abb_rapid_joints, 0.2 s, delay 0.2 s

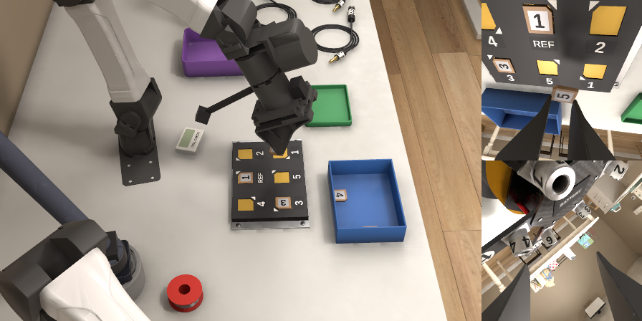R joints -53 -34 145 40 28 -23, 275 -350 123, 84 34 -42, -8 85 53, 75. L joints 26 -13 130 37 89 4, 307 175 70, 41 -21 -89, 38 92 -4, 24. Camera 131 -604 877, 9 68 -73, 98 -18 -4
T_ROB_R: MoveAbsJ [-53.2,-33.9,145.2,40.0,28.4,-22.7], vmax, fine, tool0;
T_ROB_R: g_MoveTo 75.0;
T_ROB_L: MoveAbsJ [25.8,-13.4,129.7,36.7,89.4,4.1], vmax, fine, tool0;
T_ROB_L: g_MoveTo 23.8;

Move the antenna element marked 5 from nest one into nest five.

T_ROB_L: MoveAbsJ [24.5,-8.1,126.1,40.7,76.6,-25.2], vmax, fine, tool0;
T_ROB_L: g_MoveTo 19.0;
